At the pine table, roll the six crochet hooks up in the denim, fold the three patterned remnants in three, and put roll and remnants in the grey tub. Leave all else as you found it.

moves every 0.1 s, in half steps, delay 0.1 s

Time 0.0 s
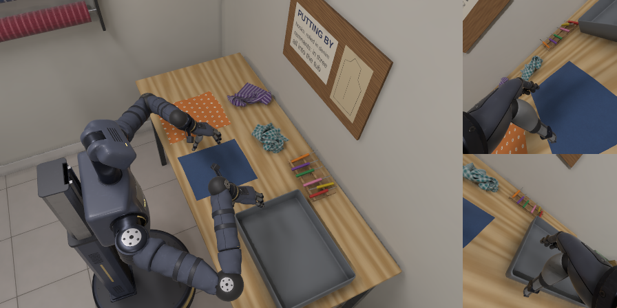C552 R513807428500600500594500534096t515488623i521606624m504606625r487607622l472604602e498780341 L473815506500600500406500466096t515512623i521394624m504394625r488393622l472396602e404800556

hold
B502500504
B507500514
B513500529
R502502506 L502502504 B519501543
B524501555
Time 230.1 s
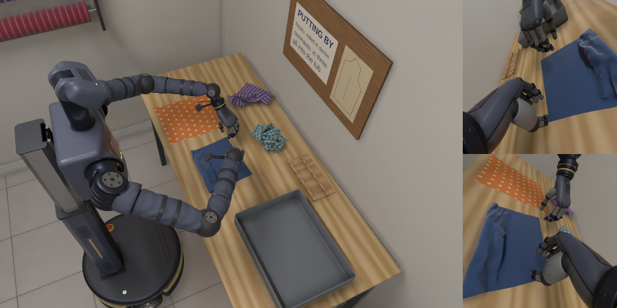C552 R501831491500600500502500600036t515521625i521573625m504572625r487573622l472575609e480775391 L494835542500600500432500574035t515478624i521428625m504428625r488427622l472426609e401782570

R534500499500464500500 L501498502500520500500
R532498499500464500500 L501498502500518500500
R530498500500464500500 L501500502500518500500
R528500504499464498500 L501500502500520500500
R526502506499466498500 L501500502500518500500
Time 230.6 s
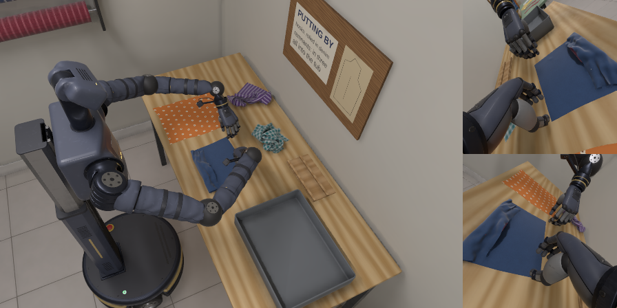C552 R510831491499600500469500595036t515521625i521573625m504572625r487573622l472575609e481775400 L494835542500600499447501585035t515478624i521428625m504428625r488427622l472426609e406782567

R525504507500476500500 L500502500500512500500
R522510506500488500500 L499506498501506502500
R520520507 L500514500
R518530508 L500522500
R518540508 L498528501
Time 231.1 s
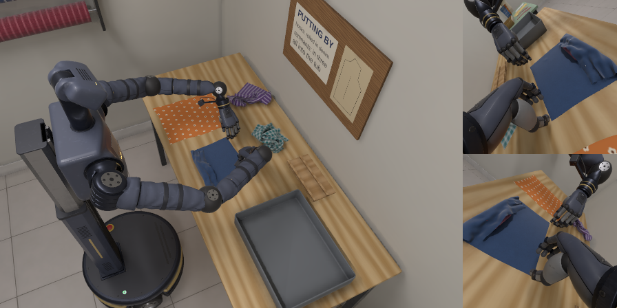C552 R516834492499600500455500589036t515521625i521573625m504572625r487573622l472575609e480774413 L494837542500600500454500589035t515478624i521428625m504428625r488427622l472426609e409781565

R518542508 L500530500
R515536505 L500524500
R510526502 L500518500
R504512500
L499502498
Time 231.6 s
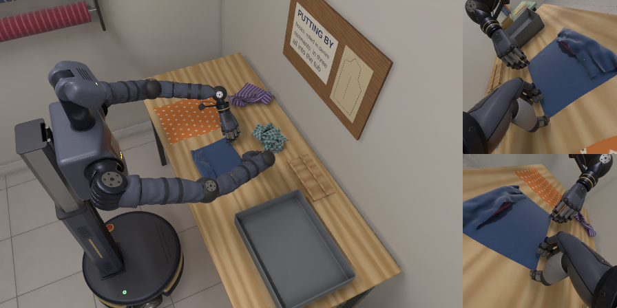C552 R520844494499600500455500589036t515521625i521573625m504572625r487573622l472575609e477776424 L494844542500600500454500589035t515478624i521428625m504428625r488427622l472426609e409784563

hold
hold
R502506499 L496506502
R502510499 L493510503
R499512498 L493510505
R498510501 L497508503
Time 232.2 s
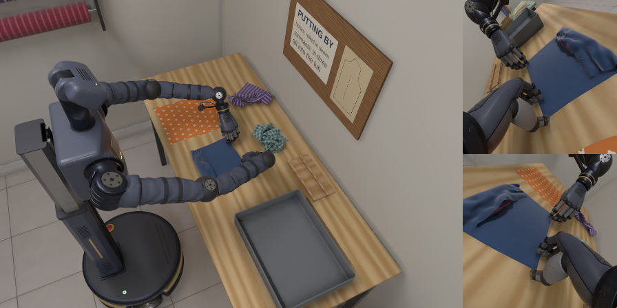C552 R520845494500600500455500589036t515521625i521573625m504572625r487573622l472575609e477777425 L494845543499600500454500589035t515478624i521428625m504428625r488427622l472426609e409785563

R500510500 L498510501
R500508500 L499510498
R500508500 L500508500e501498502
R500506500 L500508500e501496502
R499506498
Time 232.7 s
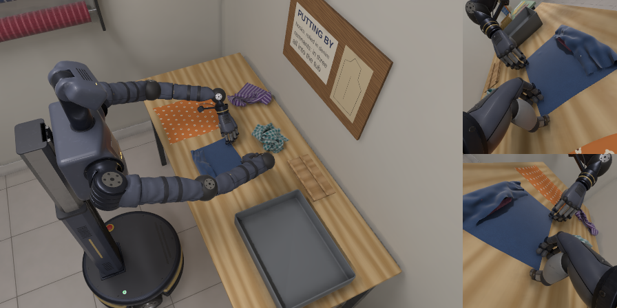C552 R520847494500600500455500589036t515521625i521573625m504572625r487573622l472575609e476778427 L493847543500600500454500589035t515478624i521429625m504428625r488427622l472426609e408785563

Li500499500
Lt500501500
Lm501500501
Rt500505500i500496500m500496500r500495500l500496500 Lt500496500i500503500m500503500r500504500l500504500
R501506502t500506500i500495500m500495500r500494500l500495500 L500506500i500504500m500504500r500505500l500505500
R499506503i500495500m500495500r500494500l500495500 L501508497m500504500r500505500l500505500
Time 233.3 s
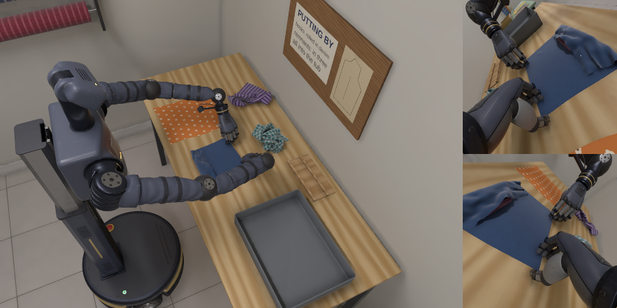C552 R520847494500600500455500589034t515522625i521571625m504570625r487570622l472572609e476778427 L493847543500600500454500589033t515478624i521430625m504429625r488429622l472428609e409785563

R498506505t500507499i500494500m500495500r500494500l500495500 L502508495t500495500i500504500m500504500r500505500l500505500
R498506505t500507500i500494500m500495500r500494500l500495500 L502508495i500504500m500504500r500505500l501505500
R498506505i500494500m500495500r500494500l501494500 L504508494t500495500i500504500m500504500r500505500l501506500
R498506505t500505500i500494500m500495500r500494500l501494500 L504508494t500494500i500505500m500504500r500505500l500505500
R498508505t500507500i500493500m500495500r500494500l500494500 L503508492t500493499i500505500m500504500r500505500l500505500
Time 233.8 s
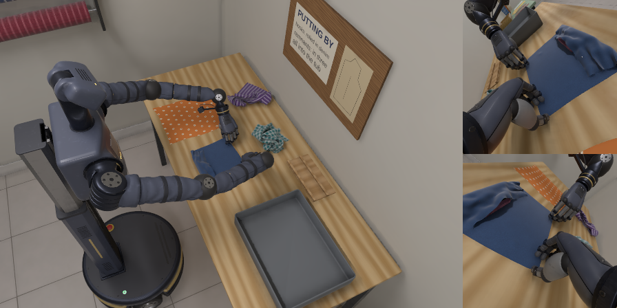C552 R519847495500600500455500589019t515529625i521563626m504563625r487560622l472564609e476778428 L494847542500600500454500589026t515476625i521435625m504436625r488437622l473437609e409785562

R498508505t500508499i500493499m500495500r500494500l500495500 L503508492t500492499i500505500m500504500r500505500l500505500
R498508505t500508499i500493499m500495500r500494500l500494500 L504508494t500493499i500505500m500504500r500505500l500505500
R498508505t500508499i500493499m500495500r500494500l500494500 L502508495t500495500i500505500m500504500r500505500l500505500
R498508505i500494500m500495500r500494499l500494500 L502508495t500496500i500505500m500504500r500506500l500505500
R498508505t500507500i500495500m500495500r500495499l500494500 L502508495t500495500i500505500m500504500r500506500l500506500
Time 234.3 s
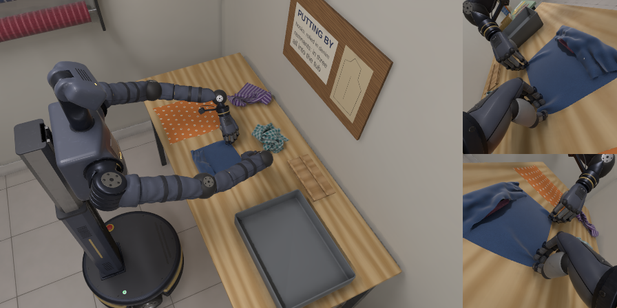C552 R519847497500600500455500589003t515537625i521554626m504555626r487551622l472554610e475777429 L495847540500600500454500589010t515468624i521443625m504442625r488445622l472445609e410785561

R497506503t500506500i500494499m500494500 L502508495t500494500i500505500m500504500r500506500l500506500
R497508503t500509499m500494499 L503508497t500493500i500506500m500505501r500505500
R499508503i500497499m500499499 Lt501492499i500506499m500505500
R499508503500498500500t502519493i499492496m500496497 Lt500490499i500506499m500506500
Rt503531486i498485493m501493496 Li500502499m500504499
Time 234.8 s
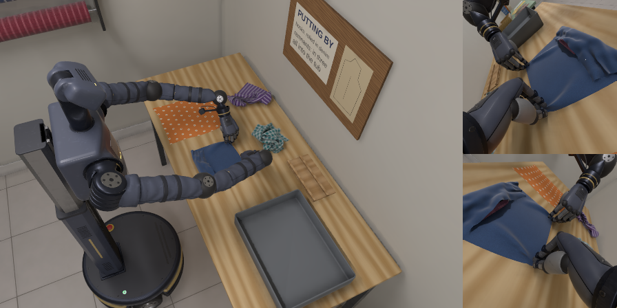C552 R518847497500600500455500589000t515540626i521548625m504550625r487547621l472549610e475777429 L495847539500600500454500589002t515466626i521451625m504448626r488453622l472451609e410785561

Rt505538480i497480490m501490495 L500510500t501480493i499507497m501505497
Rt507533482 Lt503466486i498513494m501510495
Lt505457479i498518491m501513494
hold
hold
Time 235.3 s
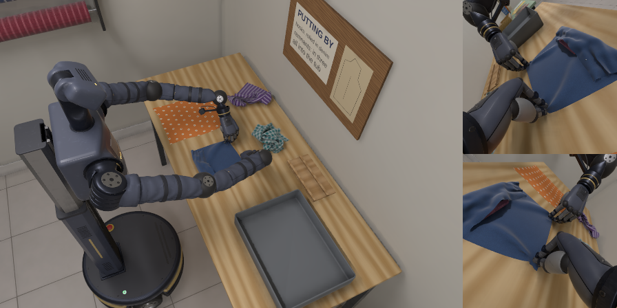C552 R518847498501600500454500589000t512549623i521547625m503549625r487547621l472549610e475778430 L495847539500600500454500589000t514462625i523453625m503453624r488453622l472451609e410785561

Li496519490
hold
hold
Lt506461480
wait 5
R502500499
R502496499t507529484i497482491
R502490499t505516491i499492496m501497497r500506501l499506501
R502488499t503492499i500510500m501512500r499515501l498513501
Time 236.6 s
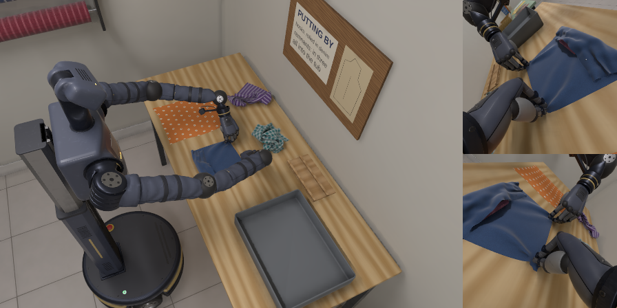C552 R518847498500600500454500589000t512549623i521547625m503549625r487547621l472549610e475778429 L495847539500600500454500589000t514461625i522452625m502453625r488453622l472451609e410785561

R501488497t503476502i499523501m501519501r500523501l500522500
R498490496t502473503i500518501m500515501r500515500l501518499
R500494496t501480502i499515500m501512500r501509499
R501500493r501505499l501505499e506494489
R500500494m501504500
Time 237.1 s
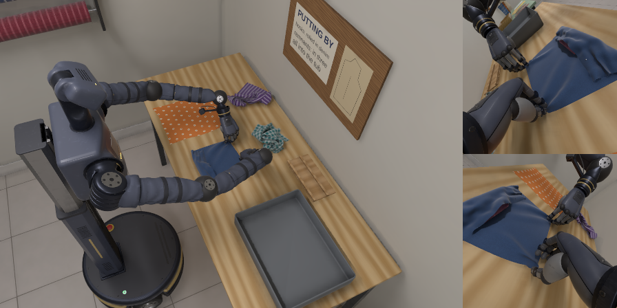C552 R518844497500600500454500589029t515524625i522568626m503568625r487569622l472572610e477777426 L495847539500600500454500589000t514461625i522452625m502453625r488453622l472451609e410785561

R501500493
R501502493
R500502496
R500502496
R500502496
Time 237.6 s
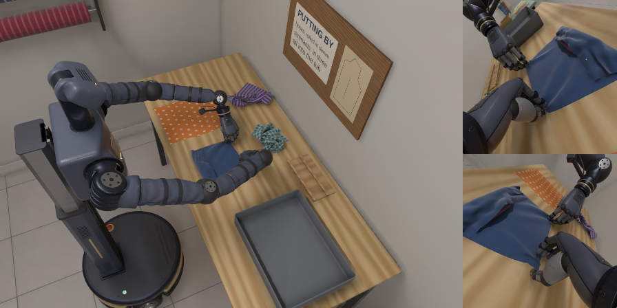C552 R518844495500600500454500589035t515522624i521572625m504572625r488572621l472575609e478777423 L495847539500600500454500589000t514461625i522452625m502453625r488453622l472451609e410785561

R500502496
hold
hold
R502500499
hold
hold
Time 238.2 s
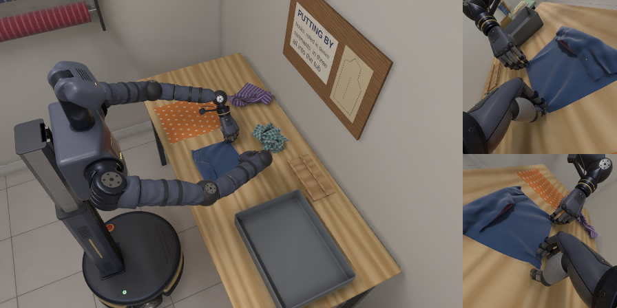C552 R518844494500600500454500589035t515522624i521572625m504572625r488573621l472575609e478777421 L495847539500600500454500589000t514461625i522452625m502453625r488453622l472451609e410785561

hold
hold
R503502501
hold
R501502502
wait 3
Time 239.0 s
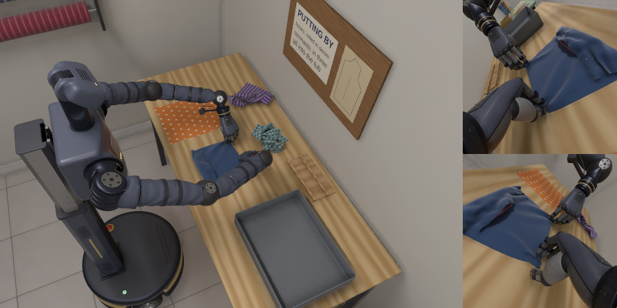C552 R518844494500600500454500589035t515522624i521572625m504572625r488573621l472575609e478777421 L495847539500600500454500589000t514461625i522452625m502453625r488453622l472451609e410785561

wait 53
R499504507
R496506512
R496508512
R497508508
R500510504
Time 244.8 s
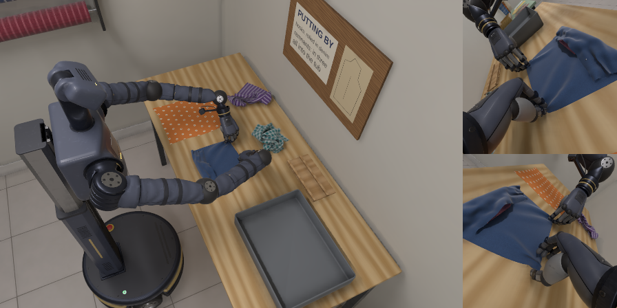C552 R517845496500600500454500589035t515522624i521572625m504572625r488573621l472575609e477777423 L495847539500600500454500589000t514461625i522452625m502453625r488453622l472451609e410785561

R501510502501500502500
R500508500503500501500
R502510499
R502510499
R500510500501500502500
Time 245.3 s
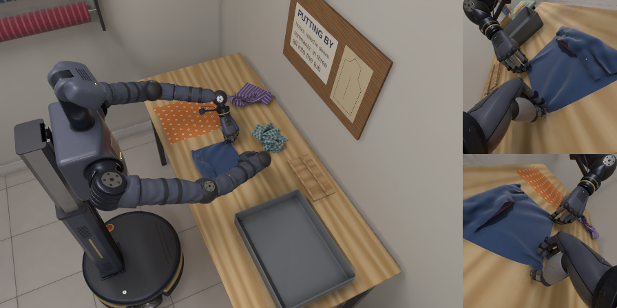C552 R517847496500600501454499589035t515522624i521572625m504572625r488573621l472575609e476778425 L495847539500600500454500589000t514461625i522452625m502453625r488453622l472451609e410785561

R500510500
hold
hold
hold
hold
Rm500501500
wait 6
R501510502t500502500i500499500m500498500r500498500l500497500
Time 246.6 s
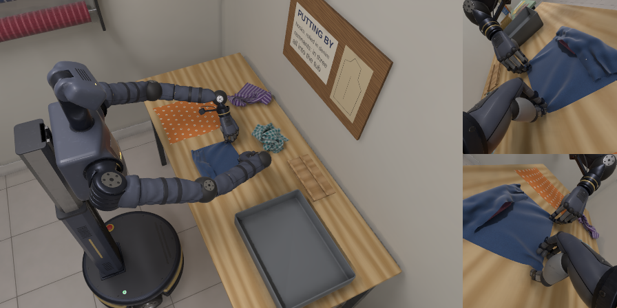C552 R517847496500600501454499589036t515521624i521572625m504572625r488573621l472575609e476778425 L495847539500600500454500589000t514461625i522452625m502453625r488453622l472451609e410785561

R499510503t500505500i500496500m500495500r500496500l500495500
R498510505r500496500l500495500
R496510506i500496500m500495500r500496500l500495500
R495510509i500496500m500495500r500496500l500495500
R495510509t500507499i500496500m500495500r500496500l500495500
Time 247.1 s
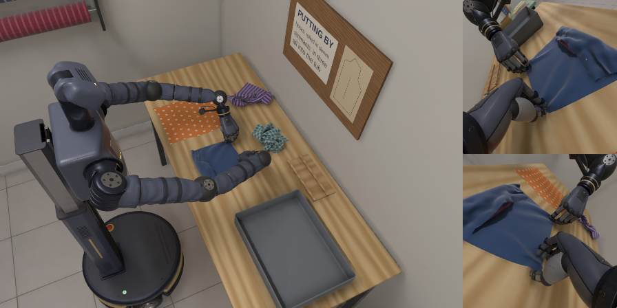C552 R516847497500600501454499589031t515520625i521567625m504566625r488567621l472568609e476778426 L495847539500600500454500589000t514461625i522452625m502453625r488453622l472451609e410785561

R495510509i500496500m500495500r500496500l500495500
R496510506i500496500m500495500r500496500l500495500
R496510506t500506500i500496500m500495500r500496500l500495500
R496510506t500506500i500496500m500495500r500496500l500495500
R494510507t500507500i500496500m500495500r500496500l500495500
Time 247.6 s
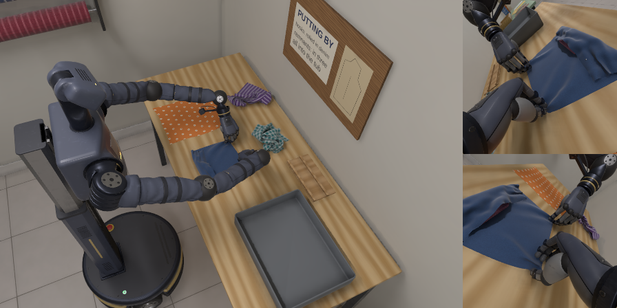C552 R516847499500600501454499589021t515523625i521560625m504558625r488560621l472559609e476778427 L495847539500600500454500589000t514461625i522452625m502453625r488453622l472451609e410785561

R495510509t500509499i500496500m500495500r500496500l500495500
R495512509t500510499i500496500m500495500r500496500l501495500
Rt500510499i500496500m500495500r500496500l501495500
R495510504i500496500m500495500r500495500l500495500
Rt500509499i500495500m500495500r500495500l500496500
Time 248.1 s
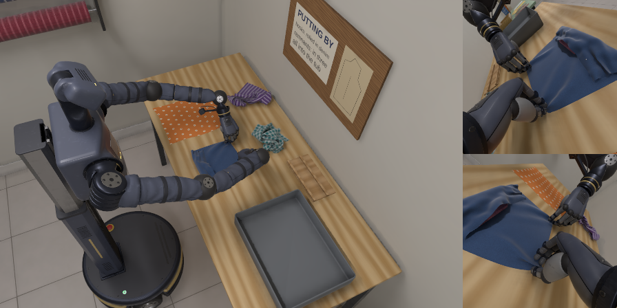C552 R515847500500600501454499589010t515528625i521555625m504551626r488554621l473552609e475778428 L495847539500600500454500589000t514461625i522452625m502453625r488453622l472451609e410785561

Rt500509500i500495500r500495500
Ri500495499r500495500
Rt500509500i500495499
Rt501511499
Rt501513499
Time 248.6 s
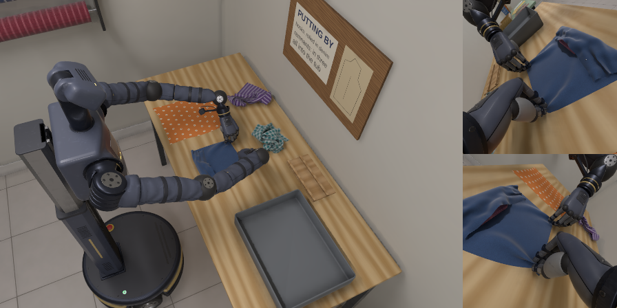C552 R515847500500600501454499589000t514533626i521548625m504547626r488547622l472549609e475778428 L495847539500600500454500589000t514461625i522452625m502453625r488453622l472451609e410785561

Rt500514498
R499514503t502521493i499494498m500496498
Rt503535486i498485493m501492496
Rt505544478i497478489m501490494
Rm501490494
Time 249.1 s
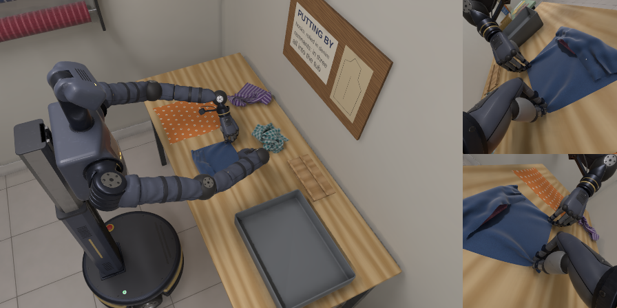C552 R515847500500600501454499589000t515538626i522550625m505547626r488547622l472549609e475778428 L495847539500600500454500589000t514461625i522452625m502453625r488453622l472451609e410785561

R496512502501500502500
hold
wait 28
R499508498 L500504500
R499502498 L500498500
R499492498 L500490500499500498500
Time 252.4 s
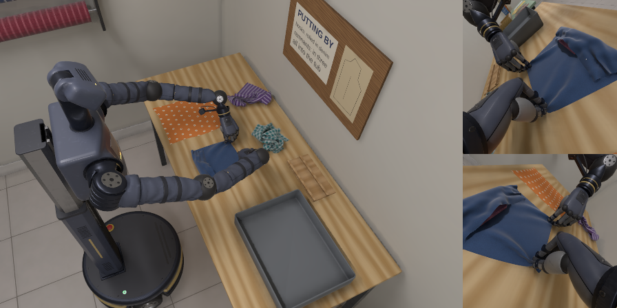C552 R515847500500600501454499589000t515539626i522550626m504547626r488547622l472549609e475778428 L495847539500600500454500589000t514461625i522452625m502453625r488453622l472451609e410785561

R498482496502500499500 L499482498
R498476496503500497500 L497478497501500497500
R496476495 L496476495502500495500
R497478497503500497500 L494476496t506461480m503509495
R495478498502500495500 L493478499501500497500
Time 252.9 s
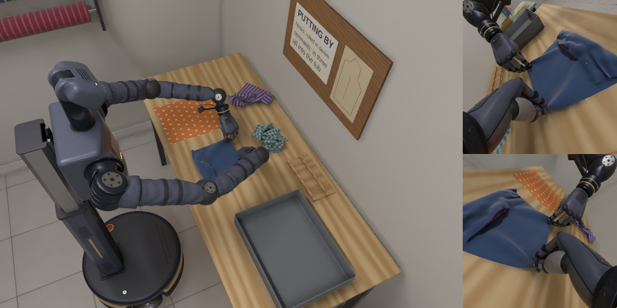C552 R515842500501600502454498589000t515540626i522550626m504547626r488547622l472549609e477778422 L495842538502600501454500589000t513461625i522452625m502452625r488453622l472451609e408784564

R492482497 L495482498501500497500m502510495
R492486497502500499500 L495488498501500497500
L497494497
hold
hold
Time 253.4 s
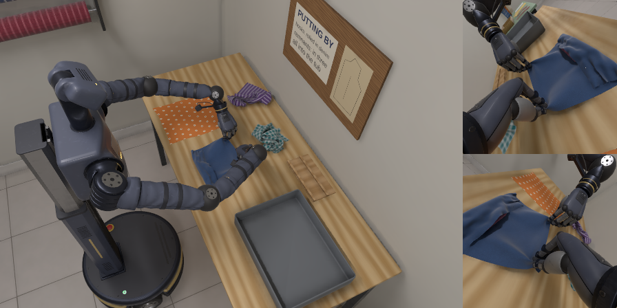C552 R513838499503600504454498589000t515540626i522550626m504547626r488547622l472549609e479777416 L493838538504600502454500589000t514460625i523452625m507451626r488453622l472451609e405783566

hold
hold
hold
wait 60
R497488497501500497500e507490486 L497490499501500497500
R493478494500500496500 L491478495503500497500
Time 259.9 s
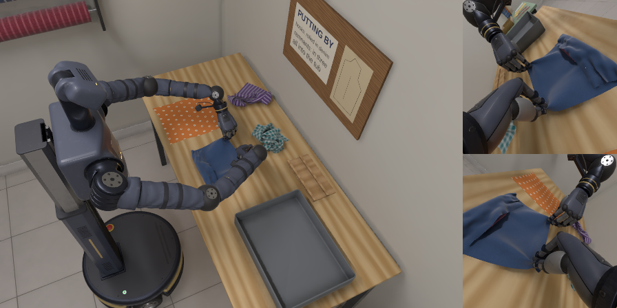C552 R513838499503600504454498589000t515540626i522550626m504547626r488547622l472549609e479778416 L494838538504600502454500589000t514460625i523452625m507451626r488453622l472451609e405783566

R488466492502500495500 L484464492504500494500
R480458489504500494500 L480458489503500492500
R477456486505500491500 L478458488503500492500
R474460485504500494500 L474460485503500492500
R474464485504500494500 L473462483503500492500
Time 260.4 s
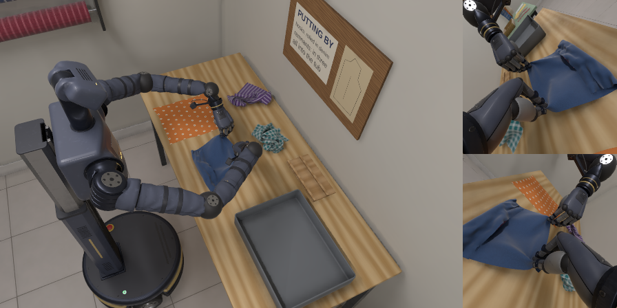C552 R510829497509599507454498589000t515540626i522550626m504547626r488547622l472549609e481774406 L490829536510599505454500589000t514460625i523452625m507451626r488453622l472451609e399781572

R472464486505500491500 L472466484503500492500e473484524
R469466483505500491500 L469468483503500492500
R466468480505500491500e500484452 L466468480505500491500
R462472477505500491500e499484455 L463472479505500491500
R460476478505500491500e496488454 L460476478505500491500
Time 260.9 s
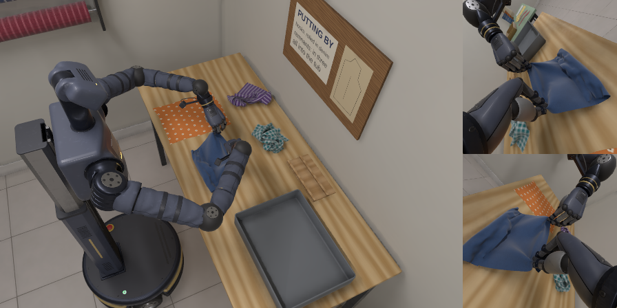C552 R501819492518598511454498589000t515540626i522550626m504547625r488547622l472549609e481770390 L481819531519598510454500589000t514460625i523452625m507451626r488453622l472451609e390777579

R458482478505500491500 L458482478503500492500
R460486478505500491500 L460486478503500492500
R458490477503498492500 L460488476505500491500
R457492475503498492500 L457492475505500491500
R457496475503500492500 L455494475503502492500
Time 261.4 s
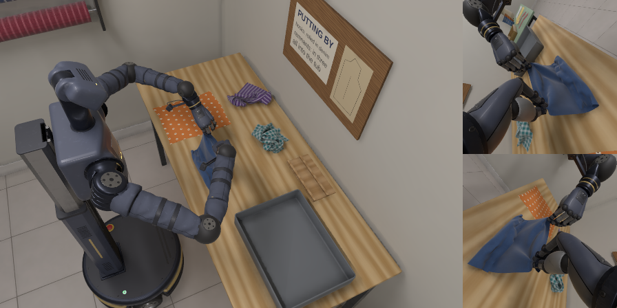C552 R491815487525596515454498589000t515540626i522550626m504547625r488547622l472549609e479769381 L471815525526596513454500589000t514460625i523452625m507451626r488453622l472451609e383776582

R457498475503500492500 L455498475503502492500
R455502475504500494500 L455502475503500492500
R455508475504500494500 L457506475503500492500
R457512475503500492500 L457512475503500492500
R458514477505500491500 L458516477504500494500
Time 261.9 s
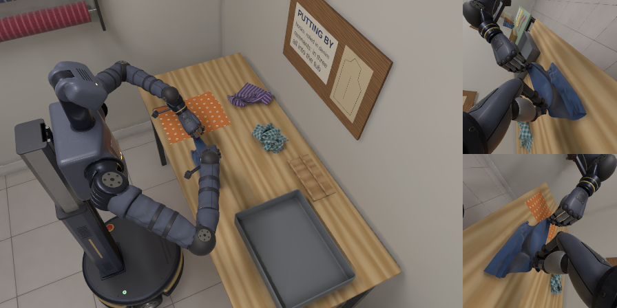C552 R479815480532593519454498589000t515540626i522550626m504547625r488547622l472549609e476770372 L459815519534593517455501589000t514460625i523452625m507451626r488453622l472451609e374776584

R458516477503500492500 L458518478506500493500
R460518478503500492500 L460518478505500491500
R464524481505500491500 L463522479503500492500
R466528482505500491500 L466528482503500492500
R468534481503500492500 L469534483505500491500
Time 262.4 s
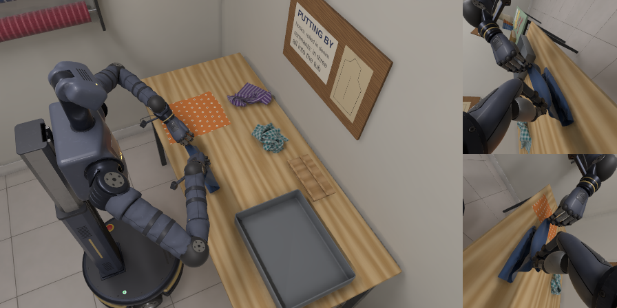C552 R469820474540589522454498589000t515540626i522551626m504547625r488547622l472549609e470773364 L449819513540589520454500589000t514460625i523452625m507451626r488453622l472451609e366780583

R471538482503500492500 L471536482505500491500
R478532488504500494500 L477532486503500492500
R485524491502500495500 L485524489502500495500
R491512495 L492514497
R497504499e503494497
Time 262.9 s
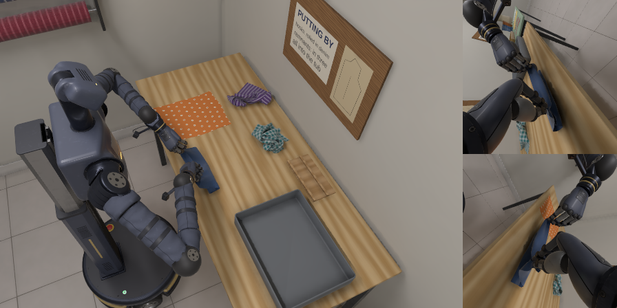C552 R462828470546585525454499589000t515540626i522551626m504547625r488547622l472549609e464779359 L442828509546585524454500589000t514460625i523452625m507451626r488453622l472451609e360785581

Re504492500
hold
L499500498
hold
hold
R499498498
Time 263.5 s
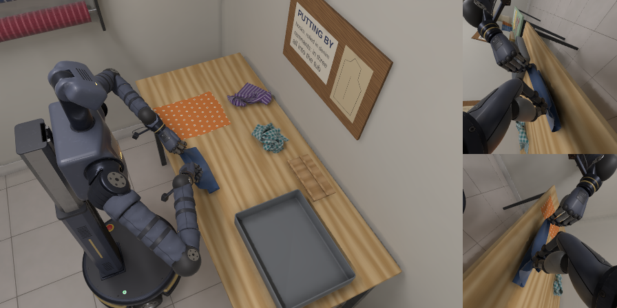C552 R462828470546585525454499589000t515540626i522551626m504547625r488547622l472549609e465779359 L442828509546585524454500589000t514460625i523452625m507451626r488453622l472451609e359785581

hold
hold
hold
hold
hold
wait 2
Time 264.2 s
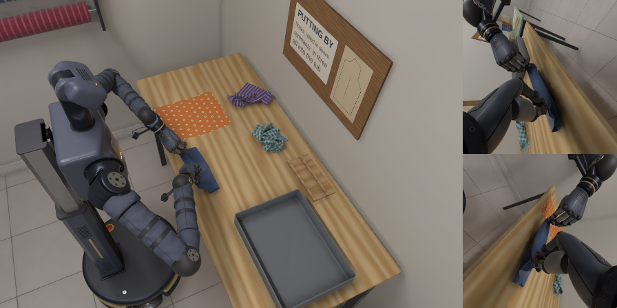C552 R462828470546585525454499589000t515540626i522551626m504547625r488547622l472549609e464778359 L442828509546585524454500589000t514460625i523452625m507451626r488453622l472451609e359785581

hold
hold
hold
hold
L500500500
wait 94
R497502499504500494500 L497502499504500494500
